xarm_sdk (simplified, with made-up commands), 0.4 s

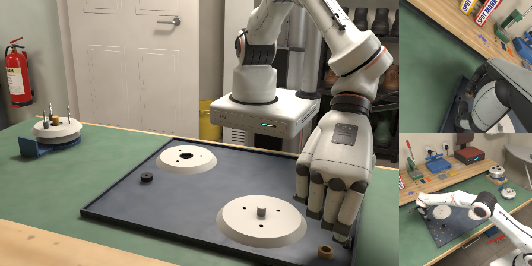R 738 443 861, 0 0 -100, 100 7 0, 11, tips 24 43 154, 25 90 157, 9 61 105, -14 57 93, -30 55 84. Base. Camera 1359 528 1263, -81 -46 -36, -50 87 0
arm.set_servo_cartesian([738.1, 443.5, 860.8, -180.0, 0.0, 94.0])
arm.set_gripper_position(71)
arm.move_thumb(24.3, 43.1, 154.4)
arm.move_index(24.5, 90.5, 156.6)
arm.move_middle(8.8, 61.2, 104.7)
arm.move_ring(-13.8, 56.5, 93.3)
arm.move_little(-30.5, 55.1, 84.3)
base.move(0.0, 0.0, 0.0)

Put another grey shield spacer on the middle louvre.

arm.set_servo_cartesian([737.7, 447.6, 837.0, -180.0, 0.0, 94.0])
arm.set_gripper_position(30)
arm.move_thumb(24.3, 46.8, 154.4)
arm.move_index(25.5, 82.9, 156.7)
arm.move_middle(8.6, 61.7, 104.2)
arm.move_ring(-13.9, 56.6, 93.3)
arm.move_little(-30.2, 55.1, 84.3)
